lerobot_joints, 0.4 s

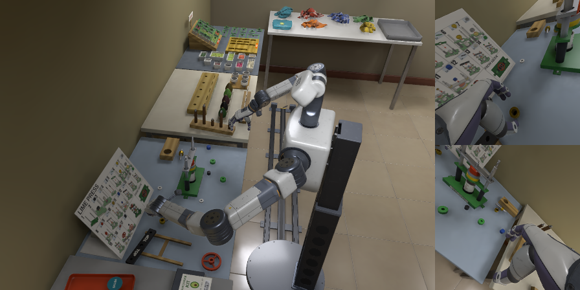R joints 20 98 -39 132 58 -39 37, 420 -355 946, 2 -5 -100, 96 28 0, 81, tips 15 -1 124, 24 95 125, 6 95 125, -10 40 66, -21 39 59. L joints 65 54 -87 77 102 -35 -14, 612 279 821, -11 -20 -97, -88 48 0, 54, tips 15 -12 124, 24 -81 125, 6 -82 125, -10 -40 66, -21 -39 59. Torso joints 711. Base. Camera 26 1223 2088, 25 -75 -62, -94 -33 2
{"right_j1.pos": 19.8, "right_j2.pos": 97.9, "right_j3.pos": -39.0, "right_j4.pos": 131.6, "right_j5.pos": 57.7, "right_j6.pos": -39.3, "right_j7.pos": 36.7, "right_grip.pos": 84, "right_thumb_x.pos": 14.9, "right_thumb_y.pos": -1.3, "right_thumb_z.pos": 124.4, "right_index_x.pos": 24.2, "right_index_y.pos": 94.9, "right_index_z.pos": 125.1, "right_middle_x.pos": 6.4, "right_middle_y.pos": 94.7, "right_middle_z.pos": 125.4, "right_ring_x.pos": -9.8, "right_ring_y.pos": 40.1, "right_ring_z.pos": 65.7, "right_little_x.pos": -21.5, "right_little_y.pos": 38.7, "right_little_z.pos": 59.3, "left_j1.pos": 65.3, "left_j2.pos": 53.6, "left_j3.pos": -87.4, "left_j4.pos": 76.6, "left_j5.pos": 102.4, "left_j6.pos": -35.0, "left_j7.pos": -14.5, "left_grip.pos": 57, "left_thumb_x.pos": 15.1, "left_thumb_y.pos": -12.1, "left_thumb_z.pos": 123.9, "left_index_x.pos": 23.9, "left_index_y.pos": -81.3, "left_index_z.pos": 125.1, "left_middle_x.pos": 6.1, "left_middle_y.pos": -81.5, "left_middle_z.pos": 125.2, "left_ring_x.pos": -9.8, "left_ring_y.pos": -40.2, "left_ring_z.pos": 65.9, "left_little_x.pos": -21.4, "left_little_y.pos": -38.8, "left_little_z.pos": 59.5, "t1.pos": 710.9, "forward.pos": 0.0, "left.pos": 0.0, "turn_left.pos": 0.0}

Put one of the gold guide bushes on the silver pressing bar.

{"right_j1.pos": 19.8, "right_j2.pos": 97.9, "right_j3.pos": -39.0, "right_j4.pos": 131.6, "right_j5.pos": 57.7, "right_j6.pos": -39.3, "right_j7.pos": 36.7, "right_grip.pos": 84, "right_thumb_x.pos": 14.9, "right_thumb_y.pos": -1.6, "right_thumb_z.pos": 124.5, "right_index_x.pos": 24.3, "right_index_y.pos": 95.7, "right_index_z.pos": 125.1, "right_middle_x.pos": 6.4, "right_middle_y.pos": 95.3, "right_middle_z.pos": 125.3, "right_ring_x.pos": -9.8, "right_ring_y.pos": 40.0, "right_ring_z.pos": 65.9, "right_little_x.pos": -20.9, "right_little_y.pos": 38.6, "right_little_z.pos": 59.4, "left_j1.pos": 64.6, "left_j2.pos": 53.2, "left_j3.pos": -87.2, "left_j4.pos": 75.9, "left_j5.pos": 102.6, "left_j6.pos": -34.5, "left_j7.pos": -15.1, "left_grip.pos": 47, "left_thumb_x.pos": 15.1, "left_thumb_y.pos": -17.1, "left_thumb_z.pos": 123.9, "left_index_x.pos": 23.9, "left_index_y.pos": -76.3, "left_index_z.pos": 125.1, "left_middle_x.pos": 6.1, "left_middle_y.pos": -76.5, "left_middle_z.pos": 125.2, "left_ring_x.pos": -9.8, "left_ring_y.pos": -40.2, "left_ring_z.pos": 66.0, "left_little_x.pos": -21.3, "left_little_y.pos": -38.8, "left_little_z.pos": 59.9, "t1.pos": 710.8, "forward.pos": 0.0, "left.pos": 0.1, "turn_left.pos": 0.0}
